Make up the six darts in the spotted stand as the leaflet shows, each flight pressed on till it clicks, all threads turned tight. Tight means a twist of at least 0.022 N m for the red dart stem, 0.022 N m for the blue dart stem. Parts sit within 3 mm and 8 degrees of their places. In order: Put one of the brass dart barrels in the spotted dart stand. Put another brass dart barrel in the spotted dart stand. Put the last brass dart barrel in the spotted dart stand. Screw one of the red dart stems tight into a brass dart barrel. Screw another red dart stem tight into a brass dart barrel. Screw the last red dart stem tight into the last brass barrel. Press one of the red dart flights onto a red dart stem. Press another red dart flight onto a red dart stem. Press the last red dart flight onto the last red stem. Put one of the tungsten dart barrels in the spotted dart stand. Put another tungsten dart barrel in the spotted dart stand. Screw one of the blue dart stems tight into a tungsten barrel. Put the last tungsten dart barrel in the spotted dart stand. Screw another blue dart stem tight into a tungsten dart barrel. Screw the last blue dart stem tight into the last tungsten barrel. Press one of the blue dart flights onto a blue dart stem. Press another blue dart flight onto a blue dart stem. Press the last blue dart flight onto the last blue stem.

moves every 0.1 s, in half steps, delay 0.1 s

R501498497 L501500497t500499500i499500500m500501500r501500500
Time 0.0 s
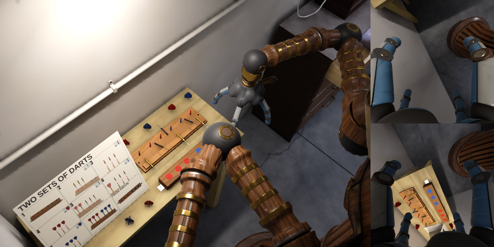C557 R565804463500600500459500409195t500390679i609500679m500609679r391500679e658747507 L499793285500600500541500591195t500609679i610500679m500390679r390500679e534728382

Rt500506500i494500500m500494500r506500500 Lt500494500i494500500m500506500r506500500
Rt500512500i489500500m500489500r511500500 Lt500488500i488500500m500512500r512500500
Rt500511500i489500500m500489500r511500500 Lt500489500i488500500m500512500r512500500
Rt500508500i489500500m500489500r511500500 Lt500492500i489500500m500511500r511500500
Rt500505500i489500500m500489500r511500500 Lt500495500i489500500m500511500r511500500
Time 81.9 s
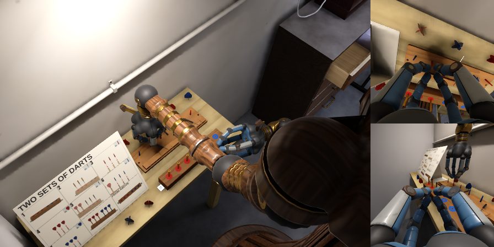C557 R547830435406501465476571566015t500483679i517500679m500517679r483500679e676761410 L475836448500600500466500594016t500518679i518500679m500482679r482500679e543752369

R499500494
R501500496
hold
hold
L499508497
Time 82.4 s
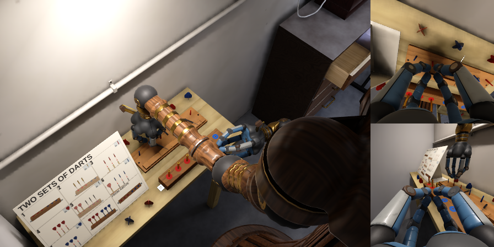C557 R547830434406501465477571566015t500483679i517500679m500517679r483500679e676761410 L475836448500600500466500594016t500518679i518500679m500482679r482500679e543752369

L499520497
L501530498
L501532498
L499528497
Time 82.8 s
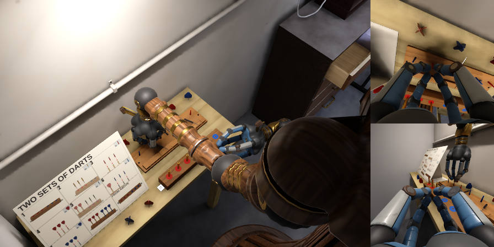C557 R547830434406501465477571567015t500483679i517500679m500517679r483500679e676761410 L475841448500600499466501594016t500518679i518500679m500482679r482500679e542752370

L499518497
L501508496
hold
hold
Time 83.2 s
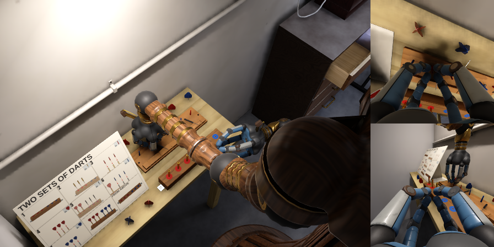C557 R547830434406501465477571566015t500483679i517500679m500517679r483500679e676761410 L475845448500600500466500594016t500518679i518500679m500482679r482500679e541752370

hold
Lt500495500i495500500m500505500r505500500
hold
Lt500495500i494500500m500505500r505500500
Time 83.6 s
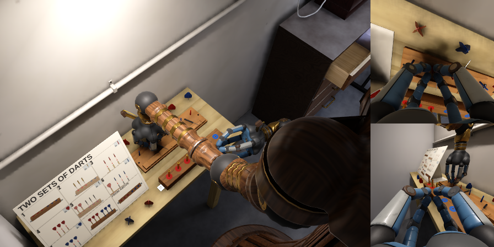C557 R547830434406501465477571566015t500483679i517500679m500517679r483500679e676761410 L475845448500600500466500594009t500514679i515500679m500485679r485500679e541752370

Lt500495500i494500500m500505500r505500500
Lt500495500i494500500m500505500r505500500
Lt500494500i493500499m500506500r506500500
Lt500497498i495500497m500504498r504500498
